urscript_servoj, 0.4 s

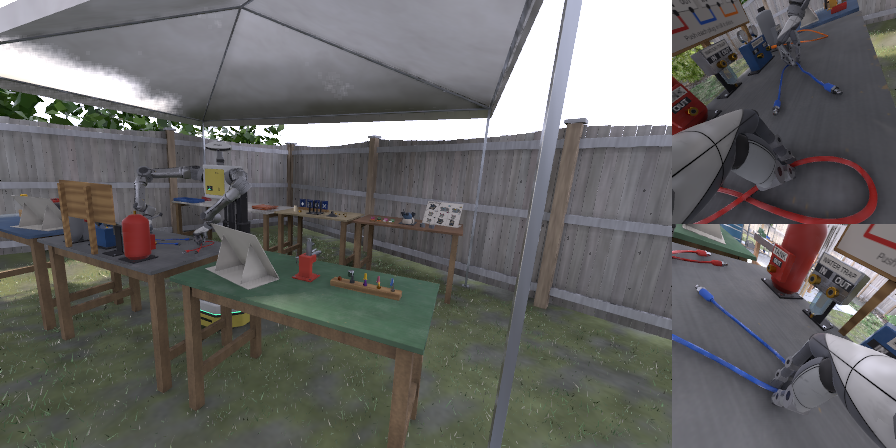R joints 72 62 -112 97 -141 9 -115, 535 -240 19, -9 12 -99, 85 53 -1, 3, tips 16 37 136, 27 55 136, 8 58 136, -11 47 60. L joints 66 61 -108 110 -137 13 -134, 421 166 18, -16 -11 -98, -64 77 2, 0, tips 17 -39 135, 25 -54 136, 8 -54 135, -11 -46 60. Torso joints 835. Base. Camera 1855 1883 586, -90 -40 -19, -41 91 4
servoj([1.2557, 1.0768, -1.9589, 1.6993, -2.4597, 0.1590, -2.0052]) # right
rq_move(247) # right
set_thumb([0.016, 0.037, 0.136]) # right
set_index([0.027, 0.055, 0.136]) # right
set_middle([0.008, 0.058, 0.136]) # right
set_ring([-0.011, 0.047, 0.060]) # right
servoj([1.1525, 1.0610, -1.8788, 1.9185, -2.3868, 0.2286, -2.3339]) # left
rq_move(255) # left
set_thumb([0.017, -0.039, 0.135]) # left
set_index([0.025, -0.054, 0.136]) # left
set_middle([0.008, -0.054, 0.135]) # left
set_ring([-0.011, -0.046, 0.060]) # left
set_torso([0.835])
set_base([0.000, 0.000, 0.0000])

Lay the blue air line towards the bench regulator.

servoj([1.2581, 1.0707, -1.9697, 1.6941, -2.4567, 0.1593, -2.0047]) # right
rq_move(212) # right
set_thumb([0.015, 0.029, 0.134]) # right
set_index([0.026, 0.068, 0.135]) # right
set_middle([0.008, 0.072, 0.136]) # right
set_ring([-0.011, 0.043, 0.071]) # right
servoj([1.1542, 1.0613, -1.8797, 1.9191, -2.3856, 0.2286, -2.3338]) # left
rq_move(211) # left
set_thumb([0.015, -0.030, 0.134]) # left
set_index([0.026, -0.072, 0.137]) # left
set_middle([0.006, -0.072, 0.135]) # left
set_ring([-0.011, -0.046, 0.068]) # left
set_base([0.000, 0.000, -0.0001])
